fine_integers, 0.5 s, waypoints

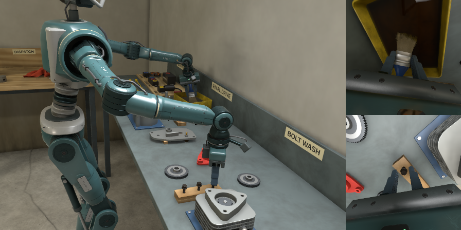R 394 -591 57, 0 0 -100, -46 -89 0, 28. L 664 232 63, 24 9 -97, -92 33 -20, 38. Base. Camera -41 -1336 606, 33 87 -37, 94 -34 5
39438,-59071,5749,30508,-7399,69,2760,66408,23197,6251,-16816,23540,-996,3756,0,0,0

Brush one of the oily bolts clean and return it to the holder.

39430,-59076,5549,30526,-7376,59,1460,66409,23193,6263,-16813,23537,-992,2771,1,3,0
